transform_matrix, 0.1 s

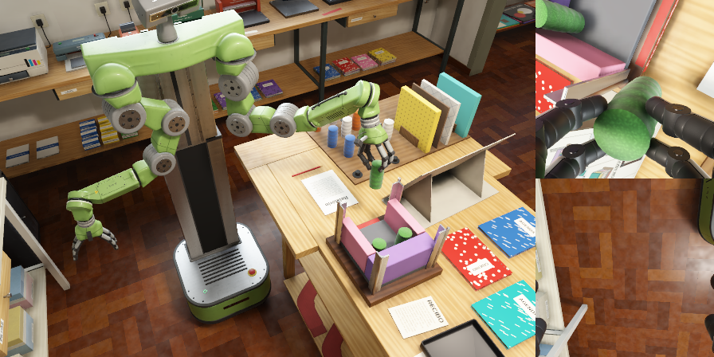R 128 -473 806, 2 -14 -99, 0 99 -14, 126, tips 18 -74 147, 18 74 147, -18 74 147, -18 -74 147. L 472 532 1111, 36 8 -93, -86 -36 -37, 28, tips 19 23 146, 18 -21 146, -18 -20 146, -18 23 146. Base. Camera 1273 -166 2070, -67 25 -70, 40 92 -6
right matrix: -1.000 0.000 0.024 0.128 -0.003 0.991 -0.136 -0.473 -0.024 -0.136 -0.990 0.806; gripper: 0.126; thumb: 0.018 -0.074 0.147; index: 0.018 0.074 0.147; middle: -0.018 0.074 0.147; ring: -0.018 -0.074 0.147
left matrix: 0.363 -0.857 0.364 0.472 -0.930 -0.359 0.081 0.532 0.062 -0.368 -0.928 1.111; gripper: 0.028; thumb: 0.019 0.023 0.146; index: 0.018 -0.021 0.146; middle: -0.018 -0.020 0.146; ring: -0.018 0.023 0.146
base: 0.000 0.000 0.000

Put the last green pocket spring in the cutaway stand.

right matrix: -1.000 0.000 0.025 0.128 -0.003 0.991 -0.136 -0.473 -0.025 -0.136 -0.990 0.806
left matrix: 0.253 -0.882 0.398 0.522 -0.966 -0.252 0.054 0.505 0.053 -0.398 -0.916 1.114; gripper: 0.012; thumb: 0.019 0.015 0.144; index: 0.018 -0.011 0.143; middle: -0.018 -0.010 0.143; ring: -0.018 0.011 0.142
